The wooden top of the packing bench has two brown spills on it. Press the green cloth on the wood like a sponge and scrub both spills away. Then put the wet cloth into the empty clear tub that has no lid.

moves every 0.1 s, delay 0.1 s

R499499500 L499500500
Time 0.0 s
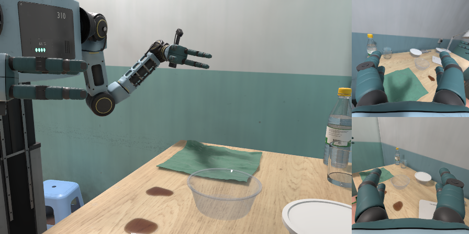C513 R462513371593507536537489408112t519434631i519566631m481566631r481434631e366548399 L514508520552507415417479448112t519566631i519434631m481434631r481566631e430552544

R498492499 L500504496503499502500
R497481496 L502512490507497505500
R495468492 L505520484511496509500
R494457488 L506526479514495512500
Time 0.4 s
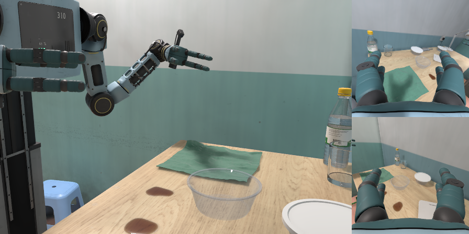C513 R461509370593507536537489408112t519434631i519566631m481566631r481434631e366548397 L515511518553513417419478445112t519566631i519434631m481434631r481566631e429552545

R493451486 L507529477515494513500
R493448486 L507531477516494513500
R494453488 L507531478516494513500e507498508
R495461491 L506531479516494513500e512497507
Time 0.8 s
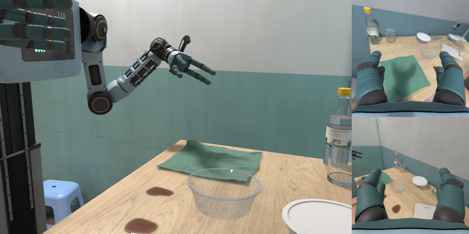C513 R459492365593508536537489408112t519434631i519566631m481566631r481434631e369542384 L518523509555537425427477435112t519566631i519434631m481434631r481566631e428551548

R496474494 L506531479516494513500e516497506
L506531480517494513500e520496505
L506531480517494513500
L506530481516494513500
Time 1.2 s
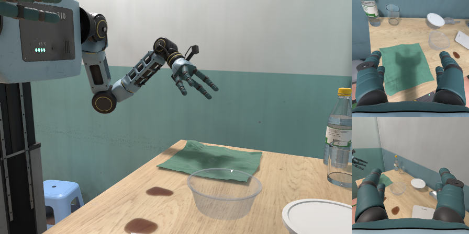C513 R458483362593508536537489408112t519434631i519566631m481566631r481434631e371537377 L521535502552560439436480426112t519566631i519434631m481434631r481566631e433550550

R499499501 L506531482516494513500
L506531482516494513500
L506531483516494513500e534491500
L505531483516494513500e538486504
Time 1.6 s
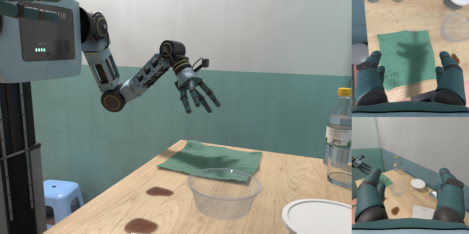C513 R458483362593507536537489408112t519434631i519566631m481566631r481434631e371537377 L523547495544579457445486418112t519566631i519434631m481434631r481566631e443548550

L505531484516494513500e540482505
L505531485515494513500e540481500
L505529487514494512500e536482495
L504526489512495511500e530485491
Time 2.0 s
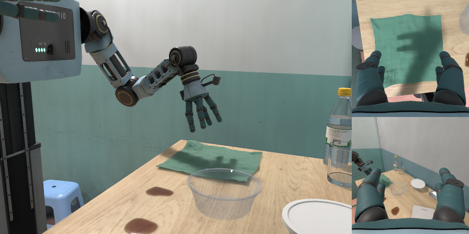C513 R458483362593507536536489408112t519434631i519566631m481566631r481434631e371537377 L525559489532592478453495412112t519566631i519434631m481434631r481566631e457542551

L502518493508497507500e520489492
L500509497504499504500
hold
R499499502
